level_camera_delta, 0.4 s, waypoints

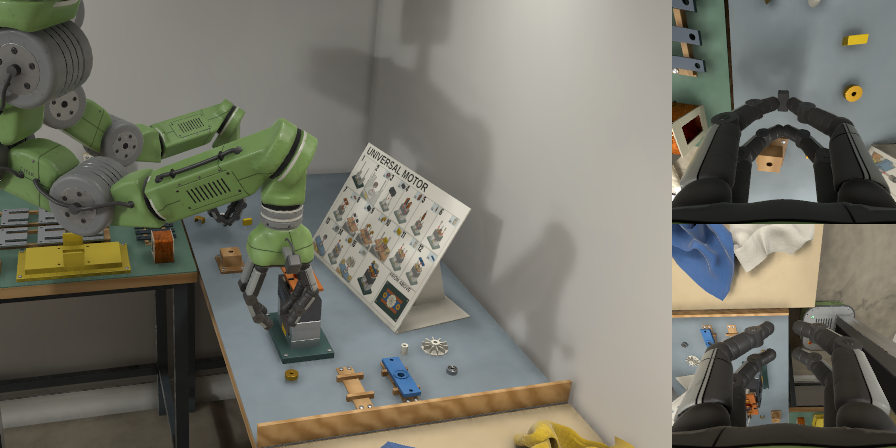R -46 627 1043, 0 100 0, -95 0 -30, 20, tips 18 -18 147, 18 18 146, -18 18 147, -18 -18 147. L -217 835 1823, 0 100 0, 91 0 42, 7, tips 18 10 146, 18 -13 146, -18 -6 145, -18 5 146. Base. Camera 1703, 3 42 91, 100 -7 0

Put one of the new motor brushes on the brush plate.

R500500500500501500501t500500500i500500500m500500500r500500500 L538448425500431501493t500489495i500516493m500514493r500486493 B500500500
